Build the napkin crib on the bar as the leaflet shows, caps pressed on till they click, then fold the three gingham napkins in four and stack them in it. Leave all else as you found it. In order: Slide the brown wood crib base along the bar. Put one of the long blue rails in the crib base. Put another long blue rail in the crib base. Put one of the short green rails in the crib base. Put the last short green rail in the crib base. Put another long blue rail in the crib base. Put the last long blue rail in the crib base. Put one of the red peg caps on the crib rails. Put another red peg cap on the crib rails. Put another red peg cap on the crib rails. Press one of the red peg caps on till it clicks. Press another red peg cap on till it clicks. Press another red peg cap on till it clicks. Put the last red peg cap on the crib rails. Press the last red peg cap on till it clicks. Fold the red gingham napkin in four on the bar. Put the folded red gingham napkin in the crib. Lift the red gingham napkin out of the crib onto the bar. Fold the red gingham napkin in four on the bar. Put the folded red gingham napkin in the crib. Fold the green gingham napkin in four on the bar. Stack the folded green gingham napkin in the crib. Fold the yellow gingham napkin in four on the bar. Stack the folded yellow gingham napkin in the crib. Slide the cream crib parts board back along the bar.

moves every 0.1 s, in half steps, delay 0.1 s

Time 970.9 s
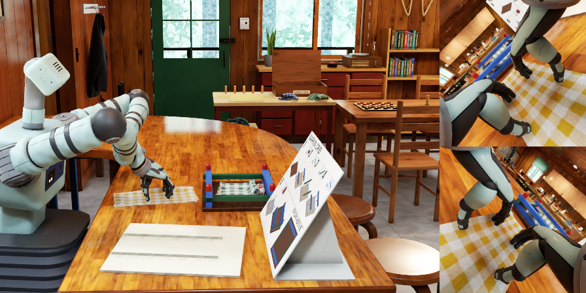C513 R446642686500600509590496543054t513506604i518573605m503573605e417563606 L441642706504600492400504501054t513494604i518427605m503427605e410578782

L494506497500498502500
R492506499
Rt499500500 L493504495500500500500
R494508499 L493506495t499500500
L495506495
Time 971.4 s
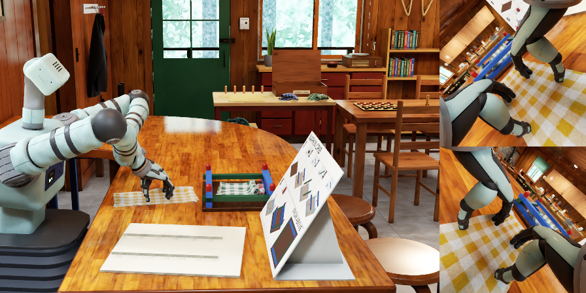C513 R446643686500600509590496543054t513506604i518573605m503573605e418564606 L441643706503600491400503500054t513494604i518427605m503427605e410578782

hold
hold
R494508499500500500500t499506500i500495500m500495500 Lt500494500i500505500m500505500
hold
Ri500495500m500495500 Li500505500m500505500
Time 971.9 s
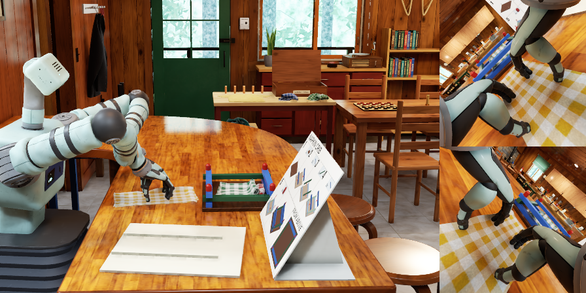C513 R446643686499600509590497543051t513507604i518571605m503571605e418564606 L441643706503600491400503501051t513493604i518430605m503429605e410578782

Rt500506500i500495500m500495500 Lt500494500i500505500m500505500
R496508501i500495500m500495500 Li500505500m500505500
Rt500506500i500495500m500495500 Lt500495500i500505500m500505500
Ri500495500m500495500 Lt500495500i500505500m500505500
Ri500495500m500495500 L496506498t500495500i500505500m500505500
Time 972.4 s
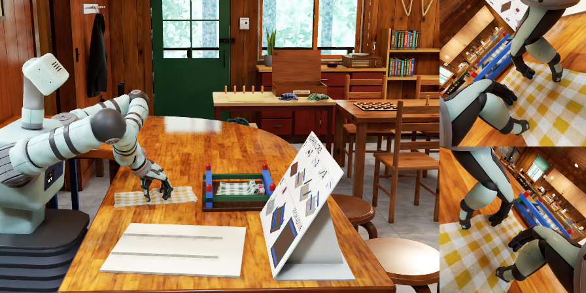C513 R446643686499600509590497543041t513510604i518563605m504563605e418564606 L441643706503600491400503501040t513490604i518437605m503436605e410578782

Rt500505500i500495500m500495500 Lt500495500i500505500m500506500
Rt500506500i500495500m500495500 Lt500495500i500505500m500506500
Ri500495500m500495500 Lt500495500i500505500m500506500
Ri500495500m500495500 Lt500495500i500505500m500506500
Rt500505500i500495500m500495500 Lt500495500i500505500m500506500
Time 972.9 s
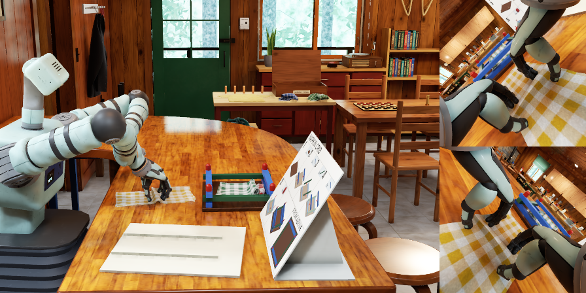C513 R446643686499600509590497543030t513513604i518555605m504556605e418564606 L441643706503600491400503501029t513486604i518445605m503444606e410579782

Rt500505500i500495500m500495500 Lt500495500i500505500m500506500
Rt500506500i500495500m500495500 Lt500495500i500505500m500506500
Ri500494500m500495500 Lt500495500i500506500m500506500
Rt500506500i500494500m500495500 Lt500495500i500506500m500506500
Rt500506500i500494500m500495500 Lt500494500i500506500m500506500
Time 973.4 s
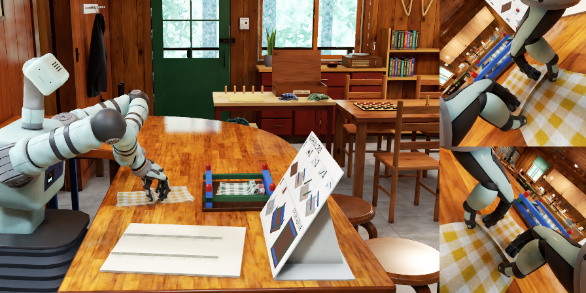C513 R446643686500600509590497543019t513517604i518548606m504549605e418564606 L441643706504600491400504501017t513482604i518452606m504453606e410579782

Rt500506500i500494499m500495500 Lt500494500i500506499m500506500
Rt500506500i500493498m500495500 L494508497t500493500i500507499m500500499
Rt500506500m500495500 Lt500493500
Rt500507500m500495500 Lt500496499i500502499m500501499
Rt500507500m500495500 L494506497t500487496i499506497m500507498
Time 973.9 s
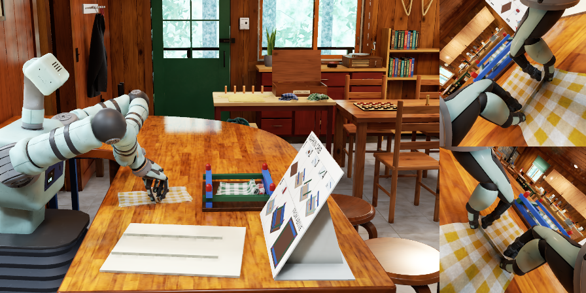C513 R446643686500600509590496543006t513523605i518540604m504543606e418564606 L441643706504600491400504501006t513476605i518461605m504455605e410578782

Rt500508500m499500500 Lt502477491i498512494m500511496
Rt500509498m500497499 L496506498t503470487i497516491m501513494
Rt501520493i498491496m500493496
Rt503529487i497484492m501489494 L494508497m502509496
Rt503530486i498481490m501489494 Lt503472488i497517490
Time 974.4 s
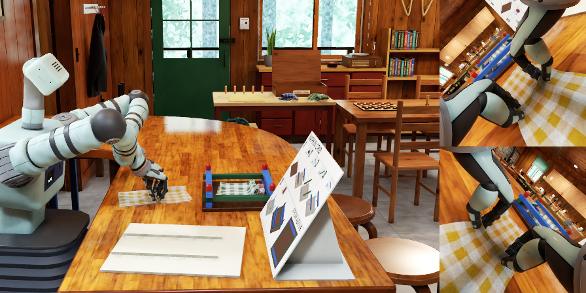C513 R446643686500600509590496543000t513528605i516540605m503540605e418564606 L441643706504600491400504501000t514473604i518461604m502460604e410579782

Li497518490m502510495
R494510499 Lt502471488
Rm501489494 L494506497
R494512499
hold
L494508497m501511494
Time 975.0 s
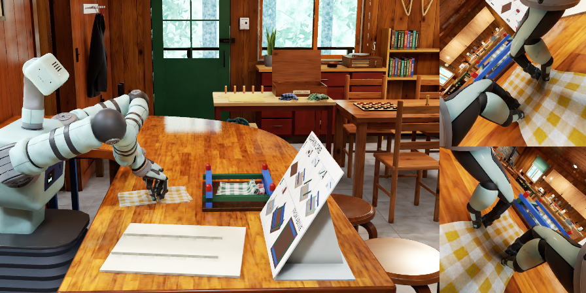C513 R446643686500600509590496543000t513528605i518540605m504540605e418564606 L441643706504600491400504501000t514472604i518460605m503460605e410579782

R494510499
hold
hold
R494512499
hold
hold
R494510499 L494506497
hold
hold
L495508495
hold
R494512499
hold
L494506497
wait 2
R494504499 L494500497
R494498499 L494494497
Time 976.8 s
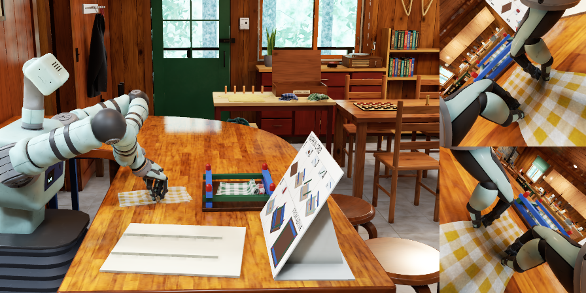C513 R446643686500600509590496543000t513528605i518540605m504540605e418564606 L441642706504600491400504501000t514472604i518460605m504460606e410578782

R492488499 L495486495
R492478499 L493478495i497520489
R492476499 L492474497
R492476501 L492474497
R492476501 L495474495
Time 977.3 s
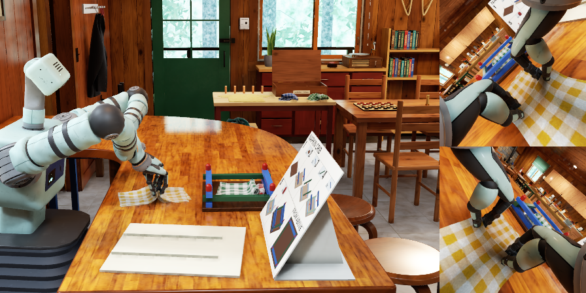C513 R446637686500600509590496543000t513528605i518540605m504540606e416561605 L441637706504600491400504501000t514472604i518460605m504460606e408575783

R494478499 L495476495
R494480499 L494478497
R494484499 L494482497
R494488499 L495488495
R494494499 L495492495
